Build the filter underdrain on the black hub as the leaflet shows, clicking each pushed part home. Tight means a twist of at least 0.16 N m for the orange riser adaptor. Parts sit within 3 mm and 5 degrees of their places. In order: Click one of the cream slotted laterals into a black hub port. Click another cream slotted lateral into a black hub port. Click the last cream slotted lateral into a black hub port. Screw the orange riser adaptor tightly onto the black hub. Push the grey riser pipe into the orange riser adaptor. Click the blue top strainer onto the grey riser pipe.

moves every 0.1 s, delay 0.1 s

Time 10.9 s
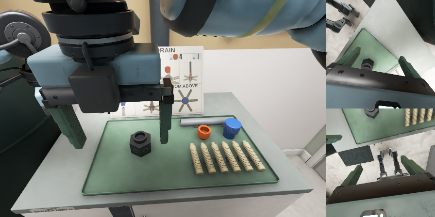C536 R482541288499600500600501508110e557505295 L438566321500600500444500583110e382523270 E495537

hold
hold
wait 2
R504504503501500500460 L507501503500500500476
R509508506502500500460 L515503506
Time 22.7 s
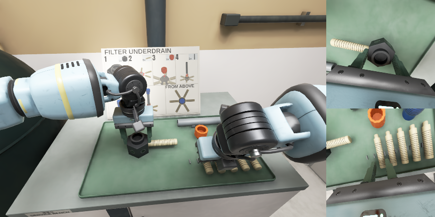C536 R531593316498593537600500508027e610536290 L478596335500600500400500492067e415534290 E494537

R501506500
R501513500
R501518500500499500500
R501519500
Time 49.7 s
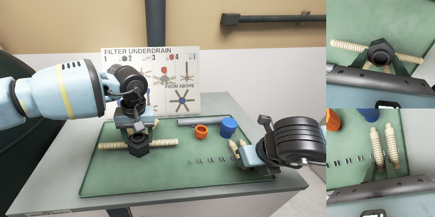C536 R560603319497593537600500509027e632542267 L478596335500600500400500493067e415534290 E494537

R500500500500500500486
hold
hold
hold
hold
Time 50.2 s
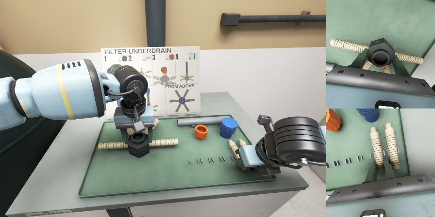C536 R560603319497593537600500509021e632542267 L478596335500600500400500493067e415534290 E494537

hold
R500494500
R499486500
R495475499500499500500
R489468497500497500500
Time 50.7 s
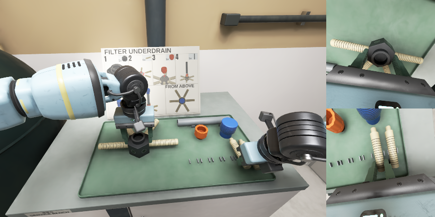C536 R560598319497593537600500509021e632541267 L478596335500600500400500493067e415534290 E494537

R474475493500494500500
R459487489500490500500e479489528
R452496488500488500500e472488531 L500500500500500500500
R450499487500488501500
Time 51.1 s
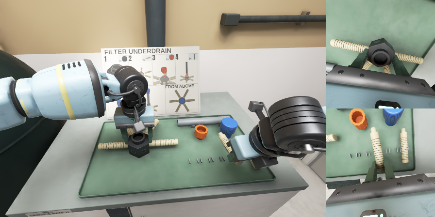C536 R546589315493593537598500520021e627537274 L478596335500600500400500493067e415534291 E494537

R450500486500488501500
R451500486500488500500
R451500487500488500500
R451500486500488501500e459495526
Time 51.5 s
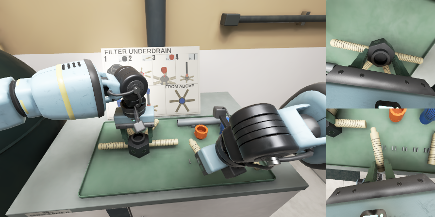C536 R524589309486593535593499538021e611534289 L478596335500600500400500493067e415534290 E494537

R452500486500488501500e458494522
R454501487500488500500
R463508492500491500500
R474517499500494501500
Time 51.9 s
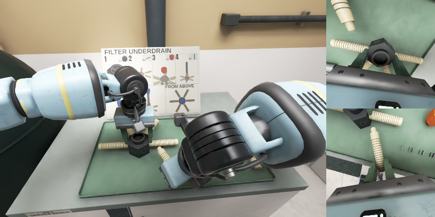C536 R504590303481593532584499554021e592532299 L479596335500600500400500493067e415534291 E494537

R486520505
R492518507
R494511508500500500500
R496504507
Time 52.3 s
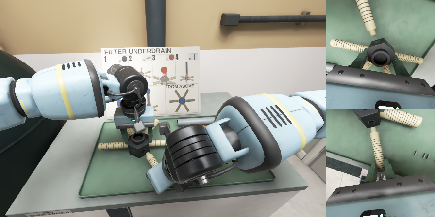C536 R497598305479593531582500557021e585537302 L478596335500600500400500493067e415534290 E494537

R498500504
hold
hold
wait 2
R498501502
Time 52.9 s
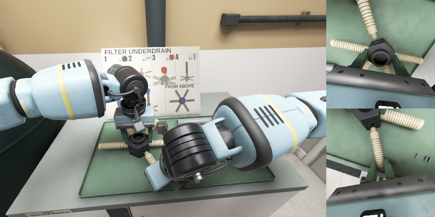C536 R497598306479593531582500557021e584538302 L478596335500600500400500493067e415534290 E494537

R496502503
R496502503
R497501503
R497500504
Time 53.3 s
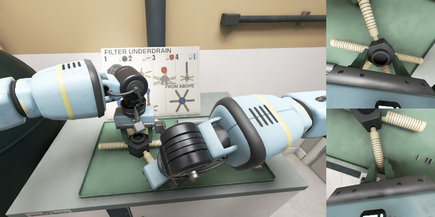C536 R495599308479593531582500557021e583538303 L479596335500600500400500493067e415534290 E494537

R497500506
R495500508 L500502500
R494500508 L500504500
R495500508 L502505497
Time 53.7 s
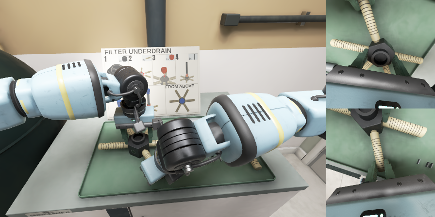C536 R493599311479593531582500557021e581539303 L478596335500600500400500493067e415534291 E494537

R495500508 L504505494
R493500511 L506505491
R491500513 L508505489
R491499514
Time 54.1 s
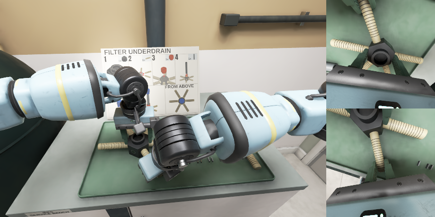C536 R492599312480594529582500557021e580539304 L478596335499600502400499492067e415534291 E494537

R492498513
R494497509 L507505492
R497497505 L505504495
R499497501 L503503498
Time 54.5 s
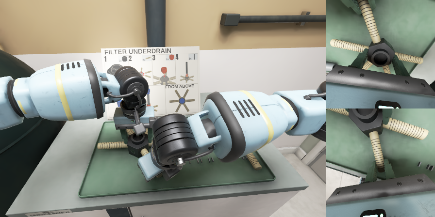C536 R492600312481594528582500557021e579539304 L478596335498600503400499493067e415533290 E494537

R501497498 L500501501
R502498497 L500501501
hold
hold
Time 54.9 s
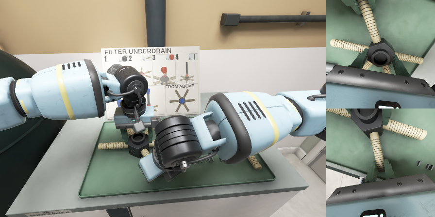C536 R493599311479593530583500556021e581539303 L478596335500600500400500493067e415534290 E494537

hold
R500500499501500500510
R500500499501500500506 L499500501
Re501497500
L500500500
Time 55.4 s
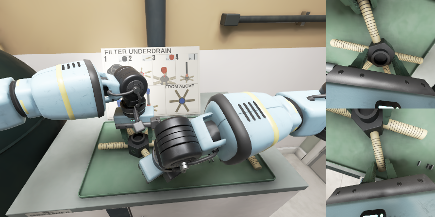C536 R493599311479593531583500556027e580539303 L478596335500600500400500493067e415534290 E494537

R500498501
R500495501
R501489499
R505483498
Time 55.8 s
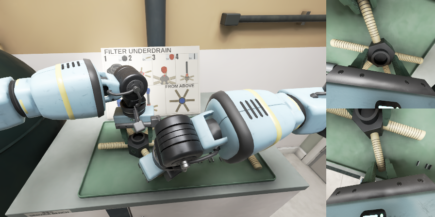C536 R493597311479593531583500556027e580537303 L478596335500600500400500493067e415534290 E494537

R518481499500503500500
R531483502500506500500 L500500500500499500500
R542491504499508500500 L500500500500493500500
R548499506500510500500e544499482 L500500500500485501500e502495500
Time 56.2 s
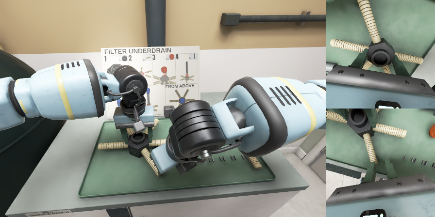C536 R503590311481593532586500551027e588533301 L479596335501600500400501491067e415534290 E494537

R550502506500510500500e543501479 L500500500500476501500
R550502506500510500500e543502476 L500500500500469500500
R550503506500510500500e541504473 L500500501501467500500
R550502507500510499500 L499500500500466500500
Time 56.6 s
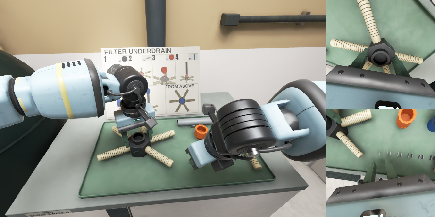C536 R525590314485593535593500537027e607534291 L479596335501600500412500453067e415533290 E494537

R550502507499510499500 L500500500500466500500
R549502506499510500500 L500500501500467500500
R550502506500510500500 L501500500500473500500
R549502506500510499500 L500500499500481500500
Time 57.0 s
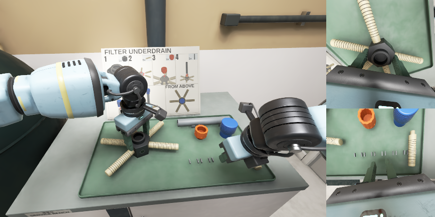C536 R547591317491593536597501523027e624537277 L478596335500600500445500416067e416532290 E494537

R546502505500509499500 L500500500500490500500
R540501505500508500500e519502471
R529501504500506500500
R518500502500504500500
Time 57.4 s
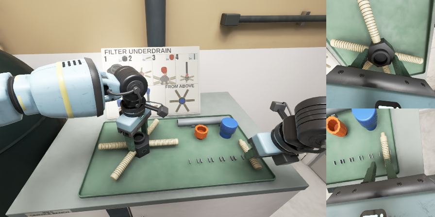C536 R566592319496593537600500510027e635540262 L478596335500600500457500410067e416531290 E494537

R508500501
L500500500
hold
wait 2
R500507500
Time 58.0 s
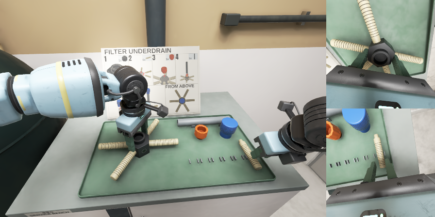C536 R569592320497593537600500508027e637540259 L478596335500600500456500410067e416531290 E494537

R500513500
R501517500500499500500
R501519500
R500518500
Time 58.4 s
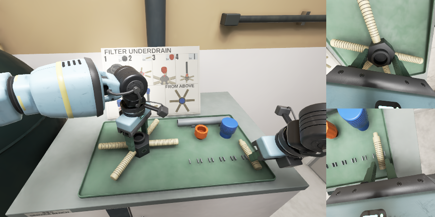C536 R569597320497593537600500508027e637542259 L478596335500600500456500410067e416531290 E494537

R500514500
R500507500
hold
hold
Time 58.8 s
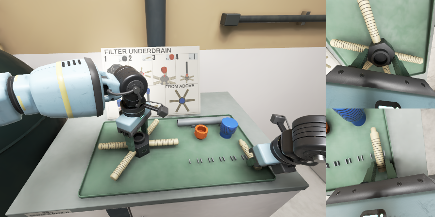C536 R569603320496593537600500509027e637543259 L478596335500600500456500410067e416531290 E494537

R500500500500500499486
hold
R500500500500500500500
hold
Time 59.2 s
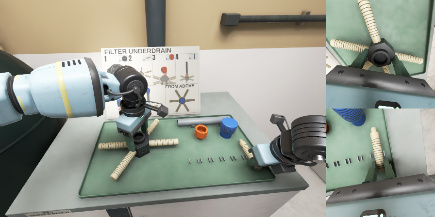C536 R570603320497593537600500508021e637543259 L478596335500600500456500410067e416531290 E494537

hold
hold
R500493500
R498484500
R492472499500498500500
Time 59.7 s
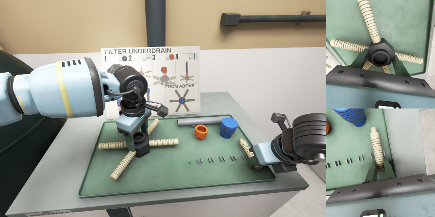C536 R569601320497593537600500508021e637543259 L478596335500600500456500410067e416531290 E494537

R484466496500496500500
R468476492500493500500e488486521
R453490488500490500500e480488531
R447497487500489500500e474490537
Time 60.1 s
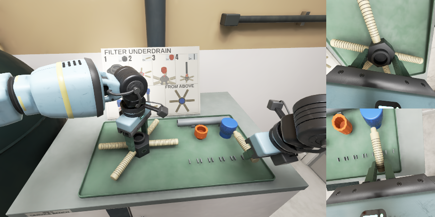C536 R559590317494593537599500517021e634539264 L478597335500600500456500410067e416532290 E494537

R446499487500489501500e468491538
R446500487500489501500e464492538
R446501486500488500500e461493537
R446500486500488500500e458495535
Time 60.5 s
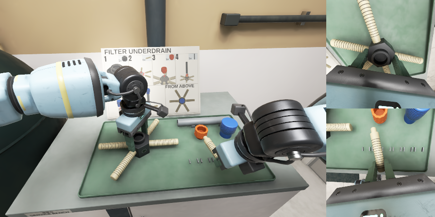C536 R535589311488593535594500533021e620535281 L478596335500600500456500410067e416531290 E494537

R446500486500488501500e456495531
R447500486500488501500e453496528
R448500487500489501500e453497524
R455506491500491500500e459502519
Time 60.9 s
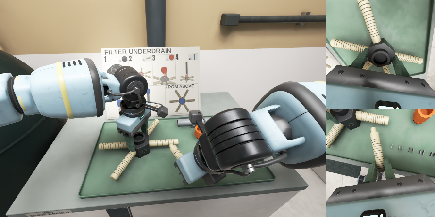C536 R511590305482593532587500550021e600532295 L478597335500600500456500410067e416532290 E494537

R466513496500493500500e467506513
R479519502
R489520507
R494514509
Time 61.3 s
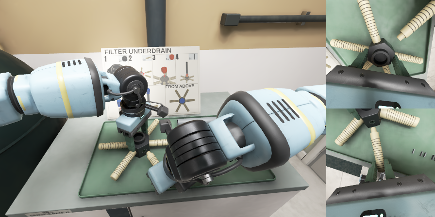C536 R498596304479593531582500557021e585534302 L478596335500600500456500410067e416531290 E494537

R496505508
R497501504
hold
R500500500
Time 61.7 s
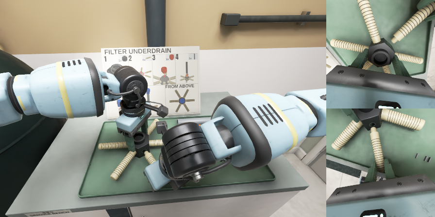C536 R496598306479593531582500557021e583537302 L478596335500600500456500410067e416531290 E494537

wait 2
R499502502
R497503504
R497502504
R497501503500499500500
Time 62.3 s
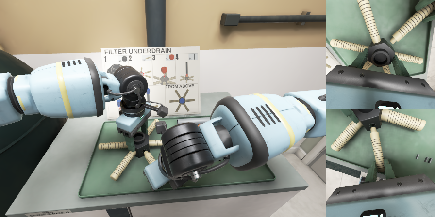C536 R496599307479593531583500556021e583538303 L478596335500600500456500410067e416531290 E494537

R497500504
R496500506
R495500507 L500502500
R494500508 L500504499
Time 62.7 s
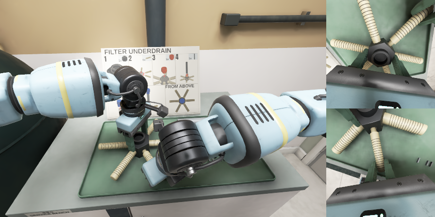C536 R494599309479593530582500557021e582538303 L478596335500600500456500410067e416531290 E494537

R494500508 L502505497
R494500508 L504505494
R492500511 L506505491
R491500513 L508505489
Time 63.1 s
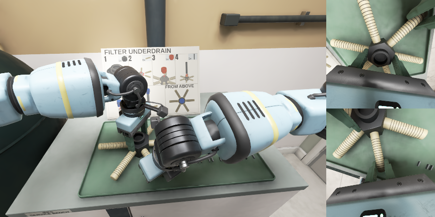C536 R493599312480593530582500557021e580538304 L478596335500600501457501410067e415531290 E494537

R490499513 L509505489498501499500
R491498512
R494497509 L507505492
R496497505 L505504495
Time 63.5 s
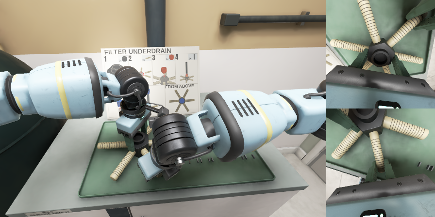C536 R492600312481594528582499557021e579538304 L478596335498600504457502410067e415531290 E494537

R499497502 L503503498
R501497498 L501502501
L500501501
hold
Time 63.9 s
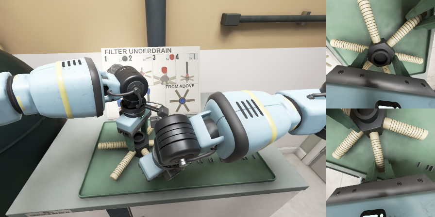C536 R493599312480593529582500557021e580538303 L478596335500600501456501410067e416531290 E494537

R501500498
hold
R501500498501500500510 L499500501500500500516
R500500498501500500506 L500500501
R500500499 L501500500
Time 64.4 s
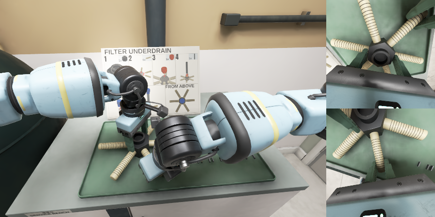C536 R493599311479593530582500557029e580538303 L478596335500600501456501410079e416531290 E494537

hold
L500500499
R500498500 L500495499
R500496500 L499488499
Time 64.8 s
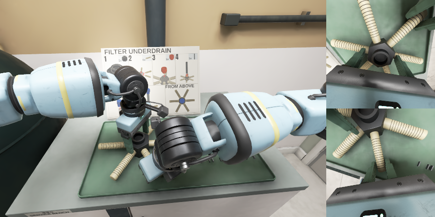C536 R493599311479593531582500557027e580538303 L478596335500600500456500410083e416531290 E494537

R501488499 L496477499499498498500
R504481500500501500536 L490472499499495495460
R514479510497505499500 L479481498498488488460
R525482522494509497500 L468495497497483482460
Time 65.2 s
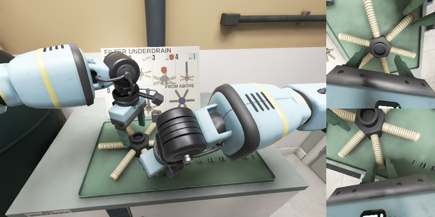C536 R494593312480593531583500556036e581535303 L475586334506600500462502408075e412528289 E494537

R533489531492512496500e520491493 L462501497496480480472e444514475
R535496535491513495500 L463501497496480480500e447516471
R537498536491513495500 L466500497496482481500e455516471
R537499535490514496500 L470500498497484483500
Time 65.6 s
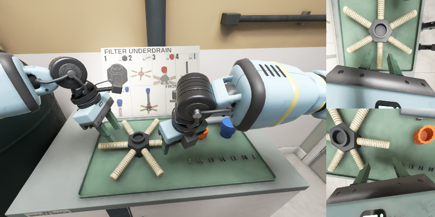C536 R509588326490597521592501539063e589532300 L459586333535594500492503400040e389533278 E494537

R537500536490514497500 L478499499498489488500
R536502536490514497500 L487501499498493493500
R533500534491513497500 L495500500
R529500529492511498500 L499500500500499499500
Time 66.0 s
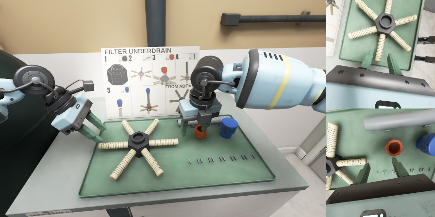C536 R525588342498600507598501519063e593534299 L451586332549587504508500400040e377538269 E494537

R521501521495509499500 L500500500
R513501513497506499500
R506500506
hold
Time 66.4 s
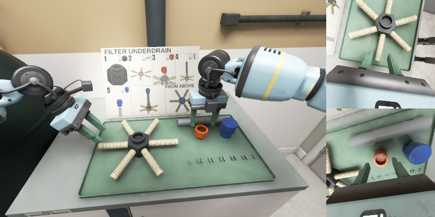C536 R533589350500600499600501507063e592535299 L451586332550587504508500400040e377539268 E494537

hold
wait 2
R499506499501500500497 L500505500
R499512498 L501511500
R499518498501500500500 L501519500
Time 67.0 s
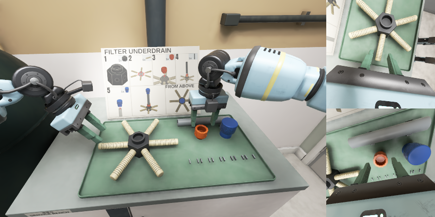C536 R533589350500600500600500507060e592535300 L451587333550587504508500400040e377539268 E494537

R499521499502500501500 L501524501
R500519499 L500524501
R500513500 L500521500500501500500
R499507500 L500516500
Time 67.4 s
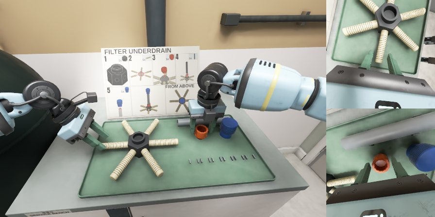C536 R533598349499600502600501507060e593539299 L451596333550587504508500400040e377543269 E494537

R499503500 L500512500
L500506500
hold
hold
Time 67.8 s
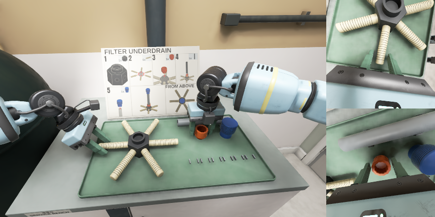C536 R533600350499600502600501507060e593540299 L451601333550587504507500400040e377546269 E494537

R500500500500500500481 L500500500500500500475
hold
hold
hold
